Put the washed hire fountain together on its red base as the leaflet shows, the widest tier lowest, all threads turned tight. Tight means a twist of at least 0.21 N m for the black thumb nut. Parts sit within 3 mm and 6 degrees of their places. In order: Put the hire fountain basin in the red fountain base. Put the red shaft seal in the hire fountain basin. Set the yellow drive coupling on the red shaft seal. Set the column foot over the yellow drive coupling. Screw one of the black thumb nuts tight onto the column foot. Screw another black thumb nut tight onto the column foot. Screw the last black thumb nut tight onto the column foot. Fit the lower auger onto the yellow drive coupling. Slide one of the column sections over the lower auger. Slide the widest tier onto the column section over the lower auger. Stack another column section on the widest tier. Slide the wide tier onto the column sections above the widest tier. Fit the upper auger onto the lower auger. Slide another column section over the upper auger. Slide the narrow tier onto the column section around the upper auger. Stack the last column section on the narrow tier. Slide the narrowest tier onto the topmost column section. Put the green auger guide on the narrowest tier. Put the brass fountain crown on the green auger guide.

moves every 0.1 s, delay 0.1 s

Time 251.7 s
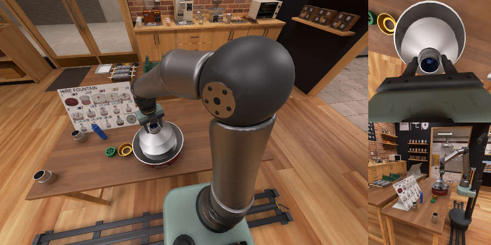C551 R462624340500600500585500553061e516522282

R500501499500500500515
hold
R500501500
hold
hold
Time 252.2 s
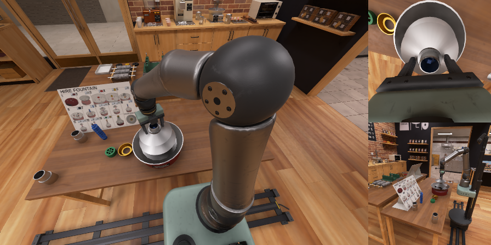C551 R462625340500600500585500553076e516522282

hold
R500493500
R500485500
R500476500
R500471500
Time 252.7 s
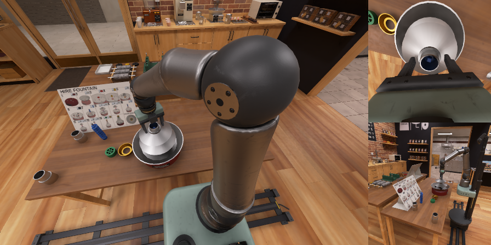C551 R462622340500600500585500553076e517522281

R500471500
R500473500
R500480500
R500487500
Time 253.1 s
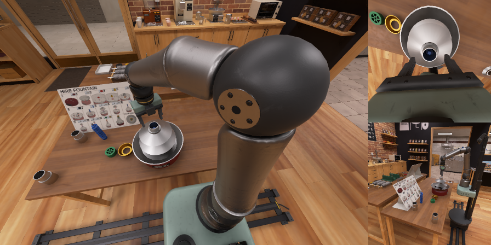C551 R462609340500600500585500553076e520521277

R500494500
R500498500
hold
hold
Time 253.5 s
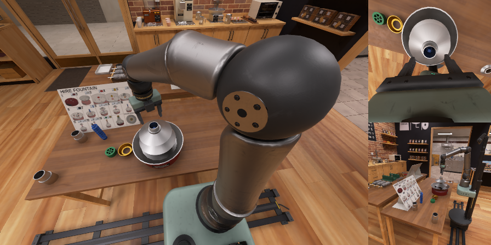C551 R462605340500600500585500553076e520521276

B500501500
B500508500
B500521500
B500536499
B500547499
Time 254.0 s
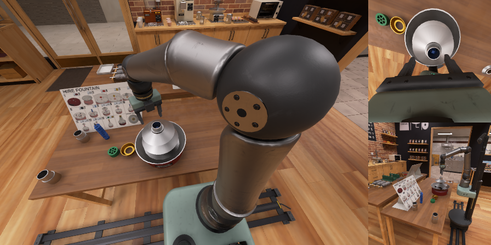C551 R462606340500600500585500553076e522521276

B500555499
B500559499
B500558499
B500552499
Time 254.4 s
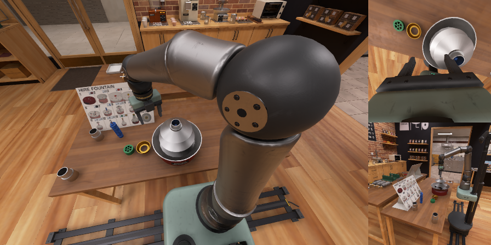C551 R462606340500600500585500553076e524521277

B500543499
B500532499
B500518500
hold
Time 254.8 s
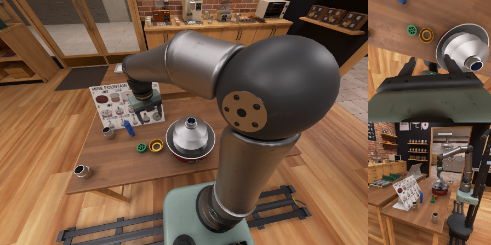C551 R462606340500600500585500553076e522521276

hold
hold
hold
hold
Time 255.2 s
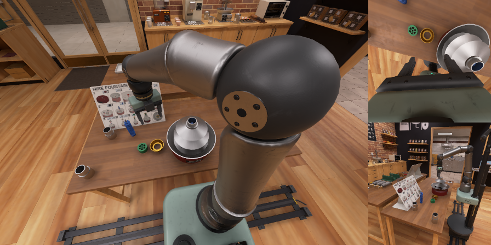C551 R462606340500600500585500553076e520521276

R492503504
R483506509500500500495
R472511515
R463514520500500500495
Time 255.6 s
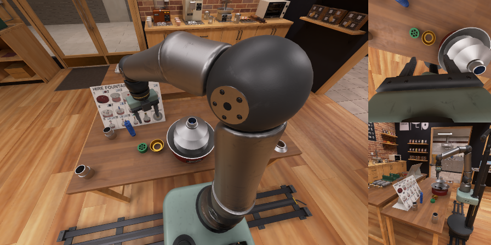C551 R457607343500600500585500553071e518522279

R456516523
R454517524500500500496
R454517524
R454517525501500501496
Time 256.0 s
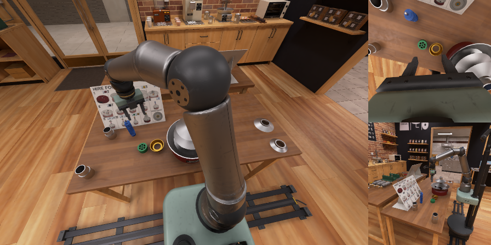C551 R438614353501600499585500553062e504529294

R454517525
R455517524500500500497
R461516521
R469515517
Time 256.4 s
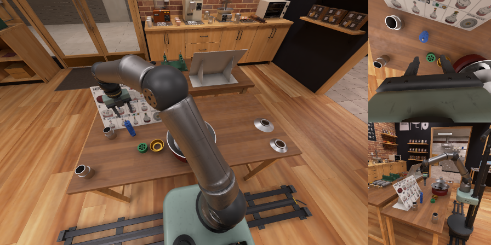C551 R418622363501600499585500553055e488542307

R481519511501499501500
R491525505
R498522502
R499516500500500500497
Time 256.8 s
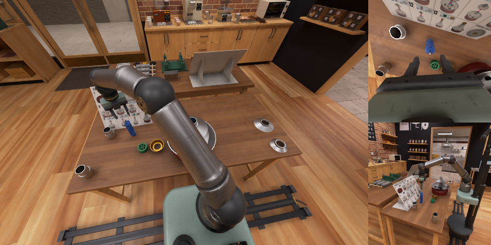C551 R411631367500600500585500553055e480552313

R500507500
hold
R501500500
hold
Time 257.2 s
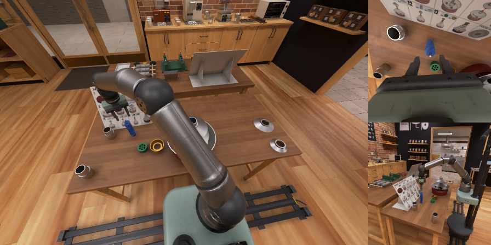C551 R411634367500600500585500553052e479553313

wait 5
R501500500
hold
hold
hold
R501508500500500500497
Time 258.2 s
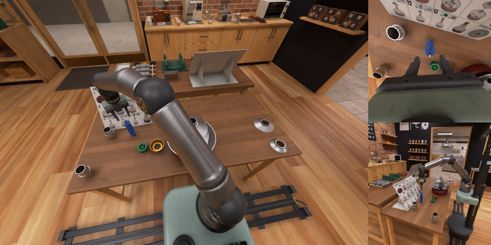C551 R411634367500600500585500553052e480552313

R501517501
R501524501
R501526500
R500527500
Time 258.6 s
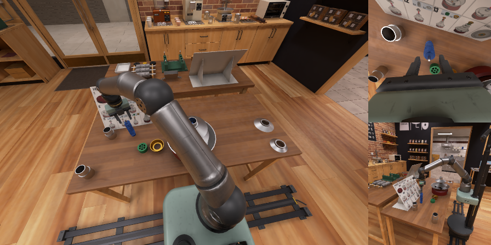C551 R412642367501600500585500553049e479554314

R499526500
R500522500
R500515500
R500508500
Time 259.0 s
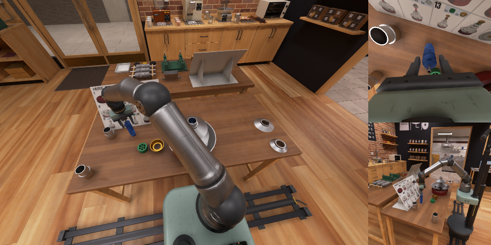C551 R412652368501600500585500553049e477557316

hold
hold
R500500500500500501460
R500500500500500500460
R500500500500500500460
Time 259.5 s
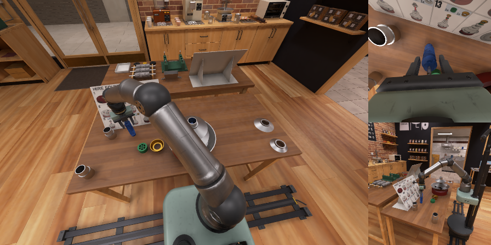C551 R412653367500600500585500553040e477558317

hold
hold
hold
R500491500
